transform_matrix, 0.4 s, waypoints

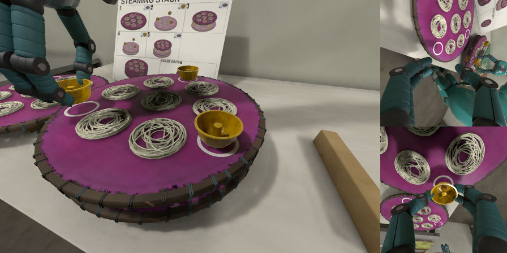R 376 169 902, 0 21 -98, -100 0 0, 38, tips 0 -28 145, 12 28 147, -12 27 147. L 397 541 932, 15 -69 -71, 15 -69 71, 45, tips 0 31 146, 12 -30 147, -12 -30 147. Base. Head 0 38. Camera 189 0 973, 79 0 -62, 0 -100 0
right matrix: -0.001 -1.000 0.003 0.376 -0.977 0.002 0.212 0.169 -0.212 -0.002 -0.977 0.902; gripper: 0.038; thumb: 0.000 -0.028 0.145; index: 0.012 0.028 0.147; middle: -0.012 0.027 0.147
left matrix: 0.977 0.150 0.153 0.397 0.215 -0.689 -0.692 0.541 0.001 0.709 -0.705 0.932; gripper: 0.045; thumb: 0.000 0.031 0.146; index: 0.012 -0.030 0.147; middle: -0.012 -0.030 0.147
base: 0.000 0.000 0.000
head: -0.002 0.663

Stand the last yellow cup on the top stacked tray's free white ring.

right matrix: -0.001 -1.000 0.004 0.376 -0.977 0.002 0.213 0.169 -0.213 -0.003 -0.977 0.889; gripper: 0.041; thumb: 0.000 -0.030 0.145; index: 0.012 0.029 0.147; middle: -0.012 0.029 0.147
left matrix: 0.977 0.150 0.153 0.397 0.215 -0.689 -0.693 0.541 0.001 0.709 -0.705 0.932
